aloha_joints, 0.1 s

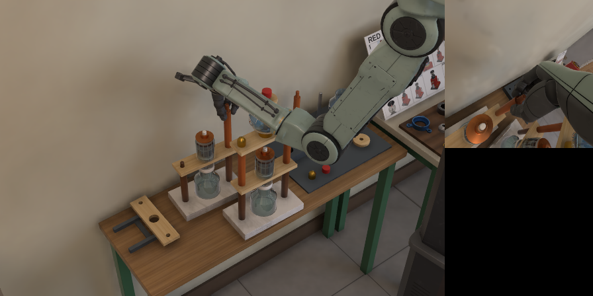R joints -12 17 91 -38 -101 77, 615 -15 314, 2 -1 -100, 26 -97 1, 16, tips 19 37 149, 31 72 150, 8 73 150, -13 52 68. Torso joints 838. Base. Camera -410 994 1509, 53 -51 -68, -71 -71 -2
[-0.206, 0.293, 1.587, -0.670, -1.766, 1.349, 0.14, 0.019, 0.037, 0.149, 0.031, 0.072, 0.150, 0.008, 0.073, 0.150, -0.013, 0.052, 0.068, 0.838, 0.000, 0.000, 0.000]

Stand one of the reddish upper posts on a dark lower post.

[-0.206, 0.293, 1.589, -0.671, -1.768, 1.348, 0.21, 0.019, 0.032, 0.149, 0.031, 0.078, 0.150, 0.009, 0.079, 0.150, -0.013, 0.051, 0.070, 0.838, 0.000, 0.000, 0.000]
